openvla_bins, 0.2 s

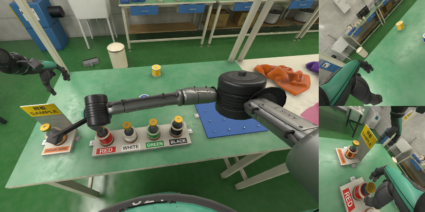R -224 83 513, 0 64 77, -67 -57 47, 51, tips 14 14 124, 24 79 125, 6 80 125, -10 40 64, -22 39 57. L -419 -90 584, 0 62 78, -16 77 -61, 74, tips 15 -2 125, 23 -91 125, 7 -91 125, -10 -40 66, -22 -39 59. Base. Head -8 49. Camera 569, 1 -63 -78

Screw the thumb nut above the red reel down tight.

131 110 113 128 122 121 133 129 129 128 128 128 128 128 128 128 128 128 128 128 128 130 128 128 128 128 128 128 196 128 128 128 128 128 128 128 128 128 128 128 128 128 128 128 128 128 128 128 128
